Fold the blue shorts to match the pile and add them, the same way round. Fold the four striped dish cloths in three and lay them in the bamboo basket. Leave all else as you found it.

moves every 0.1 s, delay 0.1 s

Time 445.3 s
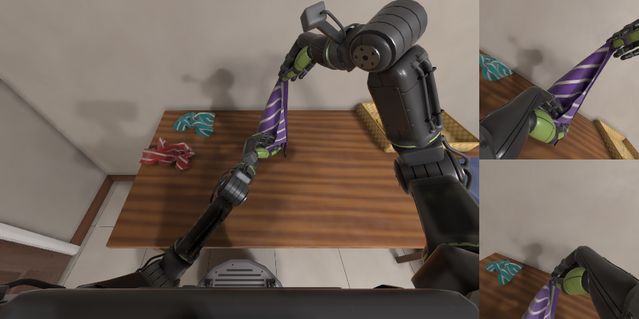C552 R533552359461586534503465593000t516541625i523551626m503548626r487547621l473549609e600575298 L532603346587522544543511410024t515473625i521434625m504434625r487433622l473431610e453628252 E500552

hold
hold
hold
hold
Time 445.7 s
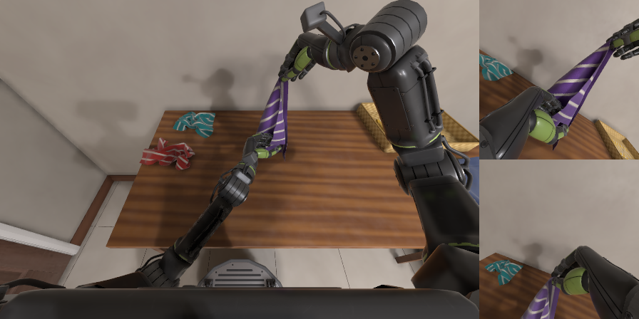C552 R533552359461586534503464593000t516541625i523551626m503548626r487547621l473549609e600575298 L532603346587522544543511410024t515473625i521434625m504434625r487433622l473431610e453628253 E500552

hold
hold
hold
hold
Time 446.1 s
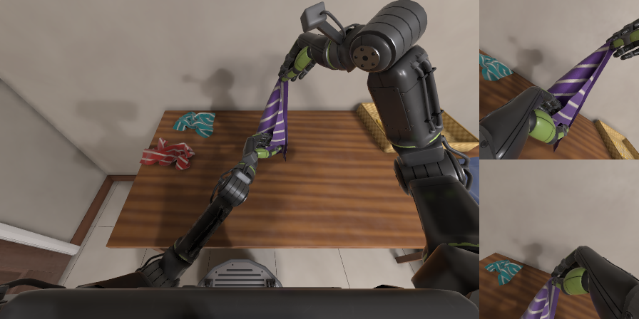C552 R533552359461586534503464593000t516541625i523551626m503548626r487547621l473549609e600575298 L532603346587522544543511410024t515473625i521434625m504434625r487433622l473431610e453628253 E500552

hold
hold
hold
hold
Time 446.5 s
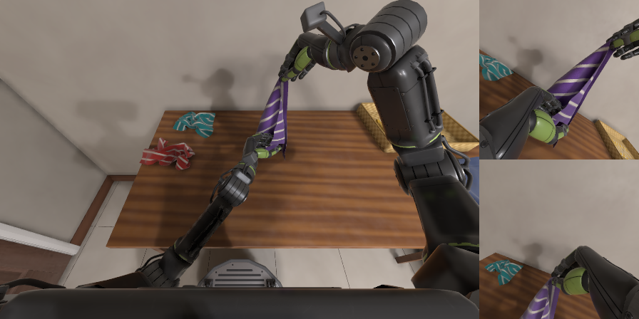C552 R533552359461586534503464593000t516541625i523551626m503548626r487547621l473549609e600575298 L532603346587522544543511410024t515473625i521434625m504434625r487433622l473431610e453628253 E500552

hold
hold
Lt500493500i500505500m500505500r500506500l500505500
hold
Lt500494500i500505500m500505500r501506500l500505500
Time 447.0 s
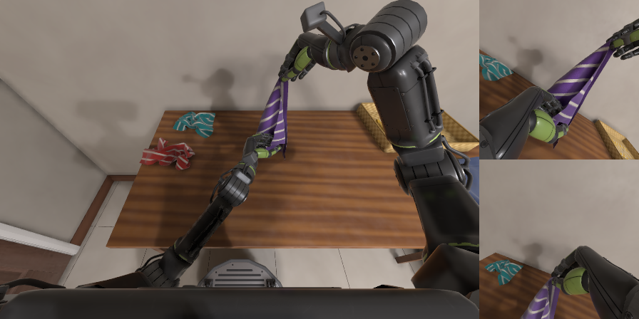C552 R533552359461586534503464593000t516541625i523551626m503548626r487547621l473549609e600575298 L532603346587522544543511410018t515469625i521436625m504437625r487436622l473434610e453628253 E500552

Lt500495500i500505500m500505500r501506500l500506500
Lt500495500i500505500m500505500r500506500l500506500
Lt500495500i500505500m500506500r500506499l500506500
Lt500495500i500505500m500506500r500506499l500506500
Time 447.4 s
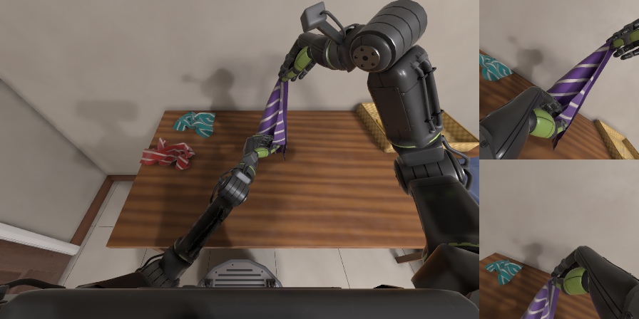C552 R533552359461586534503464593000t516541625i523551626m503548626r487547621l473549609e600575298 L532603346587522544543511410005t515462625i521443625m504443626r488444622l473441610e453628253 E500552

Lt500494500i500505500m500506500r500506500l500506500
Lt500494500i500506500m500506500l500506499
Lt500493499i500507499m500506500r500504500l500505499
Lm500502499
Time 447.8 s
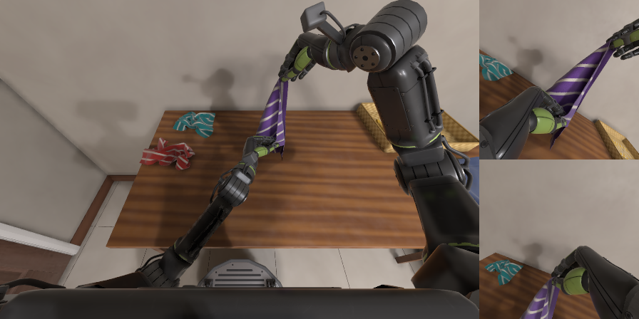C552 R533552359461586534503464593000t516541625i523551626m503548626r487547621l473549609e600575298 L532603346587522544543511410000t515460626i521446627m504450626r487451622l472449609e453628253 E500552

Lt501487496i499509497m501505498
Lt501480494i499512496m501506497
Lt502475491i498514495m501507497
hold
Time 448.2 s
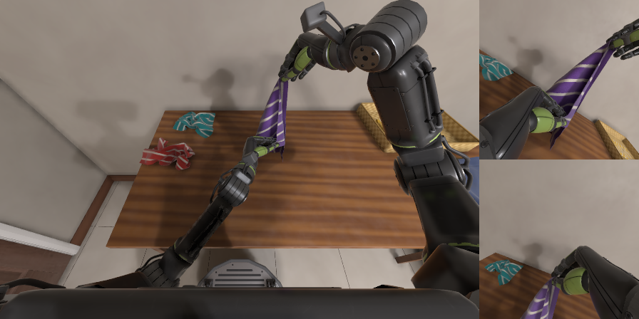C552 R533552359461586534503464593000t516541625i523551626m503548626r487547621l473549609e600575298 L532603346587522544543511410000t515459626i522447626m504451626r488453622l472451609e453628253 E500552

hold
hold
hold
hold
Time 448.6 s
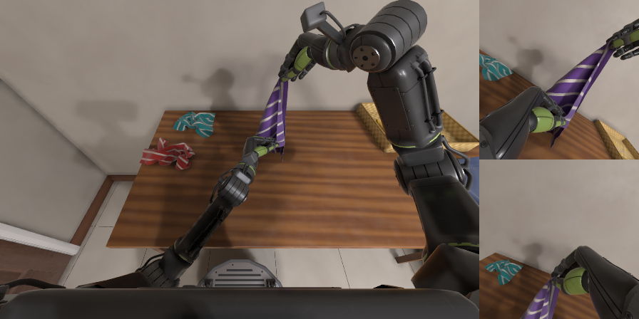C552 R533552359461586534503464593000t516541625i522551626m503548626r487547621l473549609e600575298 L532603346587522544543511410000t514459626i520447626m504452626r488453622l472451609e453628253 E500552

hold
hold
hold
hold
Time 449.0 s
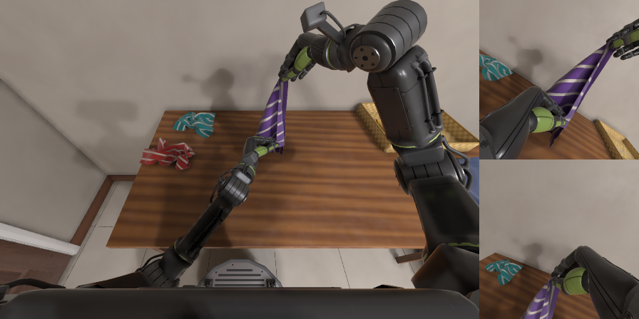C552 R533552359461586534503464593000t516541625i523551626m503548626r487547621l473549609e600575298 L532603346587522544543511410000t514459626i520447626m504452626r488453622l472451609e453628253 E500552

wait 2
R499498498 L495497500500500501500
R499497499 L489494501500500504500
R500495499 L480489502500500507500
R500494499501500499500 L473486503500500510500e468493524
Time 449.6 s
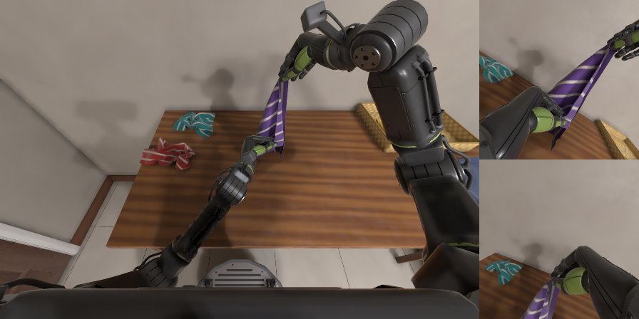C552 R533552359461586534503464593000t516541625i523551626m503548626r487547621l473549609e600574298 L530602347586524544543512410000t514459626i520447626m504452626r488453622l472451609e451628254 E500552

R500495500 L470483504500500511500e464489528
R501496501500500498500 L470483504500500512500
R502496501 L471481504500500512500
R502496500501501499500 L473481504500501512500
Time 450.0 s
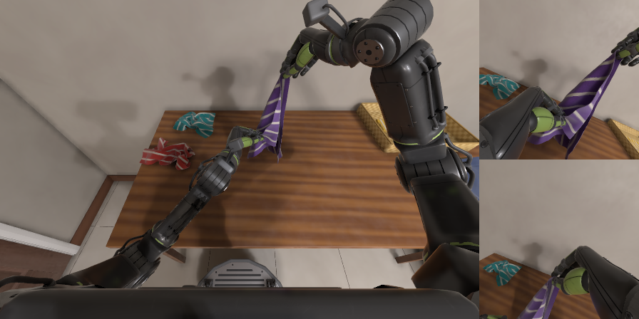C552 R534550359463586535503464593000t516541625i523551626m503548626r487547621l473549609e600573298 L518596348581538544540518410000t514459626i520447626m504452626r488453622l472451609e438624264 E500552

R502497501502501499500 L475480505500501513500
R502498502502500498500 L477479506501501513500
R502500505502501498500 L478477509502501513500
R503500507502501498500 L479476512502501514500e481473529
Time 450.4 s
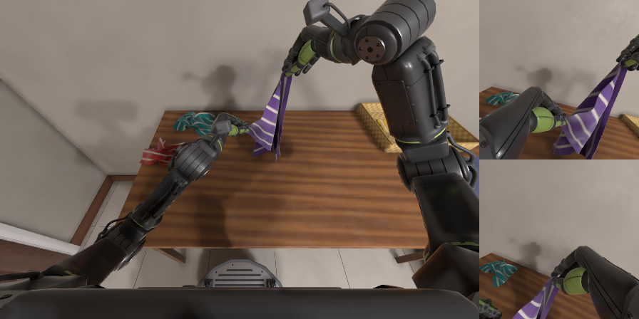C552 R535549360465586536502462593000t516541625i523551626m503548626r487547621l473549609e601572298 L507588351573552544536526410000t514458626i520447626m504452626r488453622l472451609e428617274 E500552

R504501509502501498500 L480475516502501514500
R505501511503501497500 L482475520502501514500
R504502513503501497500 L484475522501501514500
R504503514503501498500 L485475522501501513500
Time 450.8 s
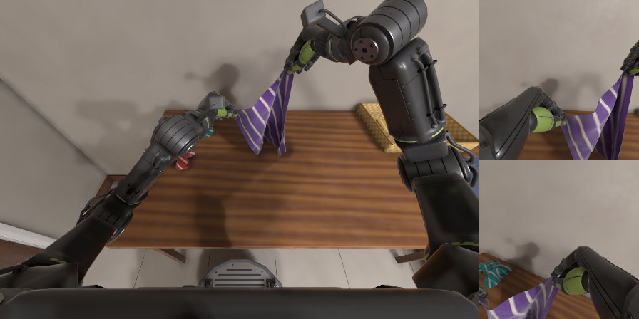C552 R537550365469586540502459591000t516541625i523551626m503548626r487547621l473549609e601572298 L498579358562565545528535411000t514458626i520447626m504452626r488453622l472451609e422605286 E500552

R503503515503500498500 L488478523502501513500
R503503516503501498500 L490481523503501513500
R502503518503501498500 L492483523503501512500i500515495
R501505519503501498500 L494485524503501511500
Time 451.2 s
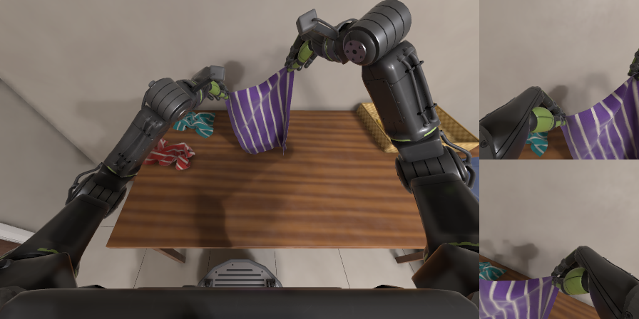C552 R539552372472586543502455589000t516541625i523551626m503548626r487547621l473549609e600573298 L492570368548575546519542411000t514458626i520447626m504452626r488453622l472451609e420593295 E500552

R501506521504501497500 L495487527503500511500
R501507523504501497500 L496487528503500511500e505477514
R501508526504500498500 L497488530503500510500e506477513
R500510528503500498500 L498489531503500510500
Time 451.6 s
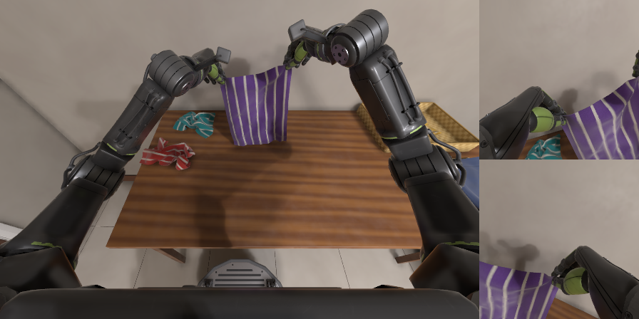C552 R540555382476585548501451587000t516541625i523551626m503548626r487547621l473549609e598574299 L490565380536580548511548413000t515458626i522447626m504452626r488453622l472451609e422583302 E500552

R500510528503501498500 L499491532503500510500
R500509527504501498500 L500493530504500509500
R500507520 L501495523503500507500
R499504512502501499500 L501496514502500504500
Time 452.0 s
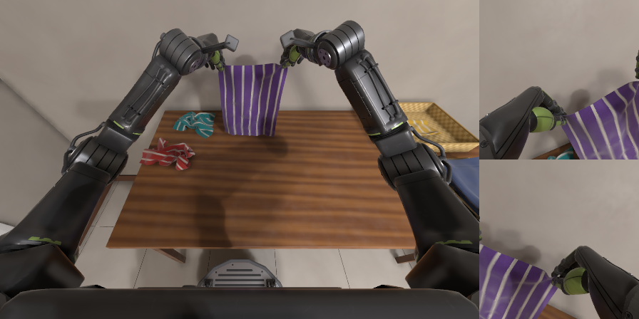C552 R540559395479583551500447585000t516541625i523551626m503548626r487547621l473549609e593575301 L489562394524583551503552415000t515458626i522447626m504452626r488453622l472451609e427575306 E500552

R500500505 L501497505
L500499500
hold
hold
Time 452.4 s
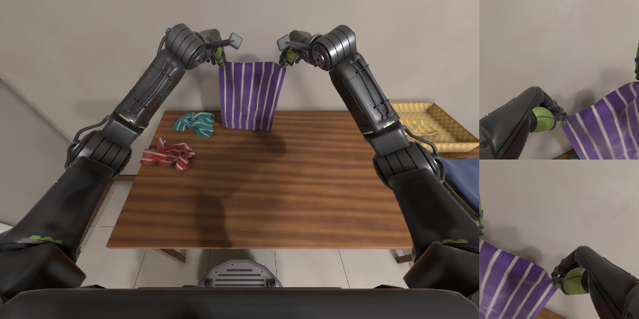C552 R540561398480582553500446584000t516541625i523551626m503548626r487547621l473549609e592575302 L489561398521583553501554416000t515458626i522447626m504452626r488453622l472451609e429573308 E500552

hold
hold
hold
hold
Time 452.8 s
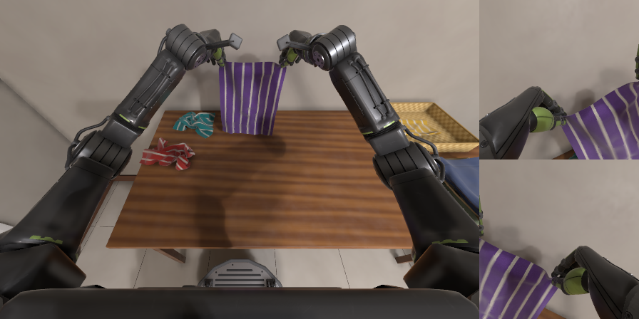C552 R540561398480582553500446584000t516541625i523551626m503548626r487547621l473549609e592575302 L489561398521582553501554416000t515458626i522447626m504452626r488453622l472451609e429573308 E500552

hold
hold
hold
hold
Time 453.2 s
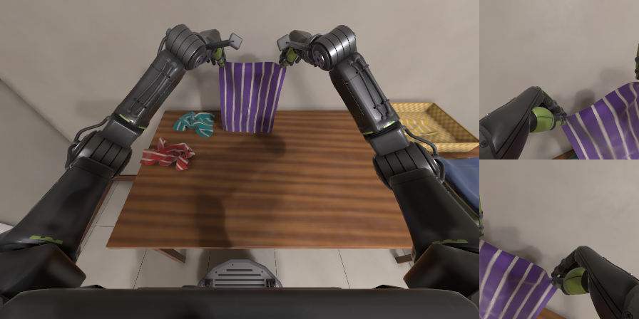C552 R540561398480582553500446584000t516541625i523551626m503548626r487547621l473549609e592575302 L489561398521582553501554416000t515458626i522447626m504452626r488453622l472451609e429573308 E500552

hold
hold
hold
hold
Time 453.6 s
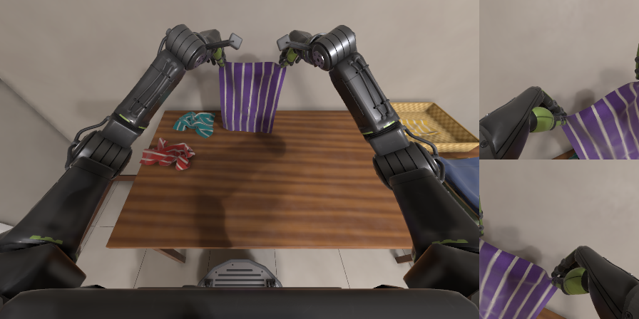C552 R540561398480582553500446584000t516541625i523551626m503548626r487547621l473549609e592575302 L489561398521582553501554416000t515458626i522447626m504452626r488453622l472451609e429573308 E500552

hold
hold
hold
hold
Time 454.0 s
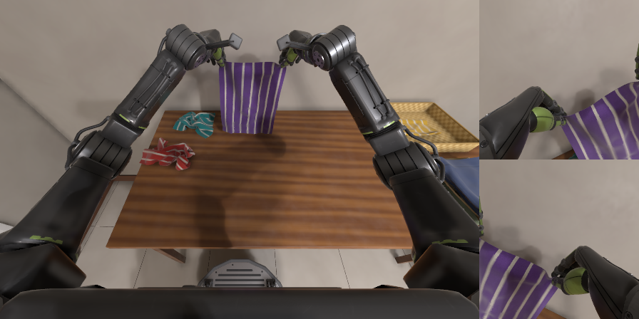C552 R540561398480582553500446584000t516541625i523551626m503548626r487547621l473549609e592575302 L489561398521582553501554416000t515458626i522447626m504452626r488453622l472451609e429573308 E500552

hold
hold
hold
hold
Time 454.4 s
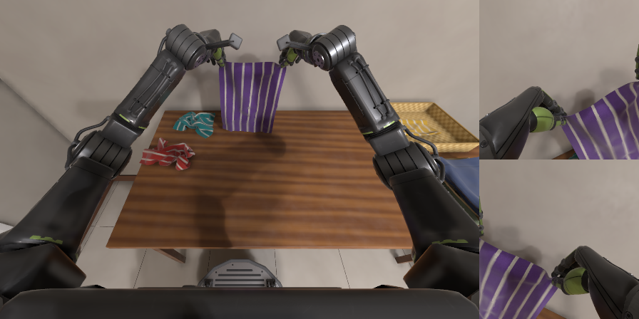C552 R540561398480582553500446584000t516541625i523551626m503548626r487547621l473549609e592575302 L489561398521582553501554416000t515458626i522447626m504452626r488453622l472451609e429573308 E500552

hold
hold
hold
R499499499
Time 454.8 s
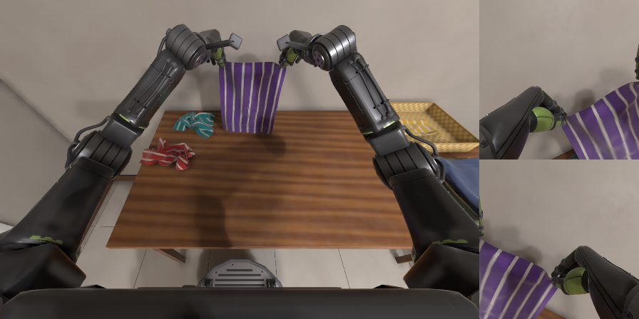C552 R540561398480582553500446584000t516541625i523551626m503548626r487547621l473549609e592575302 L489561398521582553501554416000t515458626i522447626m504452626r488453622l472451609e429573308 E500552

hold
hold
hold
hold
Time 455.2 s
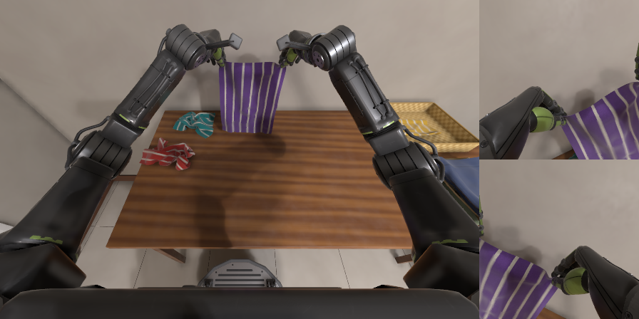C552 R540561398480582553500446584000t516541625i523551626m503548626r487547621l473549609e592575302 L489561398521582553501554416000t515458626i522447626m504452626r488453622l472451609e429573308 E500552

hold
hold
hold
R500503497500500499500 L500503497500500501500
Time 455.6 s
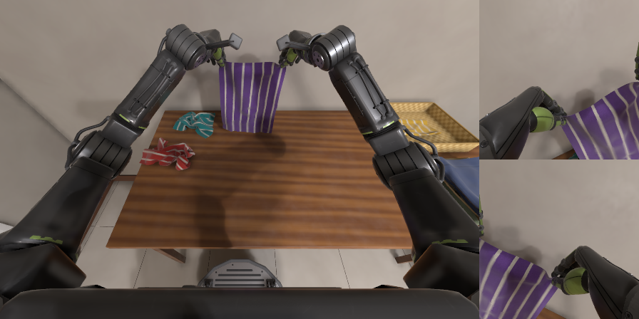C552 R540561398480582553500446584000t516541625i523551626m503548626r487547621l473549609e592575302 L489561398521582553501554416000t515458626i522447626m504452626r488453622l472451609e429573308 E500552

R500508494 L500507494500500502500
R500514490500500498500 L500513489500500503500
R500517485500499497500 L500516484501500503500
R501516478 L499516478500500502500
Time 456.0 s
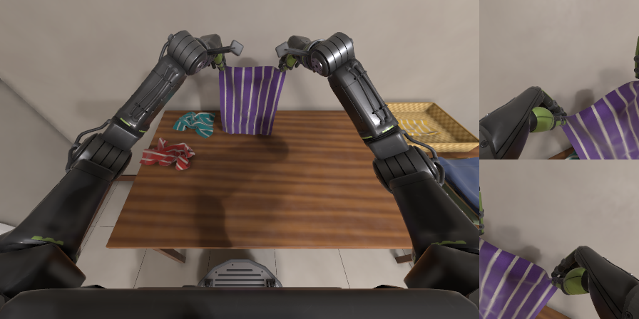C552 R540564396481583553500446584000t516541625i523551626m503548626r487547621l473549609e593578300 L489564396518583553500553416000t515458626i522447626m504452626r488453622l472451609e428575307 E500552

R500513473500500499500e514511487 L499513473500500501500
R500512471 L500512472
R499513472 L500514472e489512491
R500515474 L499516474
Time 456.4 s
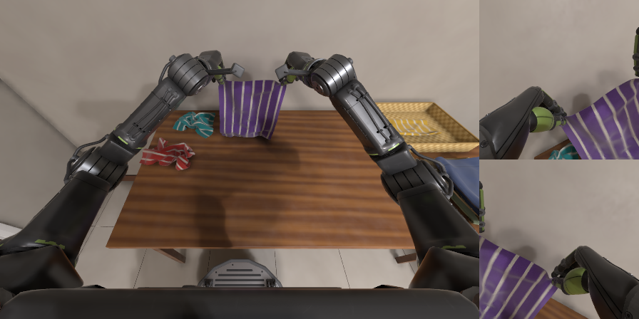C552 R540571386483583553498446584000t516541625i523551626m503548626r487547621l473549609e599583295 L489571386517583553499554416000t515458626i522447626m504452626r488453622l472451609e424582303 E500552

R500517475 L500517475
R500517476 L500518476
R500518476 L500518476
R500519476 L499519476
